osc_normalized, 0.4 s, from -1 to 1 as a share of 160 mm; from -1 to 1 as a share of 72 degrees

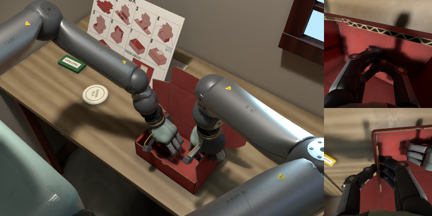R 529 -119 146, 14 0 -99, -3 100 0, 0, tips 0 -10 143, 23 5 146, 0 6 146, -23 6 146. L 534 13 17, 9 -38 -92, -10 91 -39, 0, tips 0 -3 139, 23 0 143, 0 -10 149, -23 8 141. Base. Camera 67 -348 990, 47 41 -78, 65 -76 -1

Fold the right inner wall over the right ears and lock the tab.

[0.003, -0.249, -0.018, 0.097, 0.000, 0.007, 1.00, 0.000, -0.100, 0.044, 0.000, 0.061, 0.025, 0.000, 0.063, 0.026, 0.000, 0.058, 0.020, -0.003, 0.003, 0.002, 0.000, 0.000, 0.000, 1.00, 0.000, 0.092, 0.050, 0.000, -0.047, 0.025, 0.000, -0.060, 0.028, 0.000, -0.048, 0.027, 0.000, 0.000, 0.000]
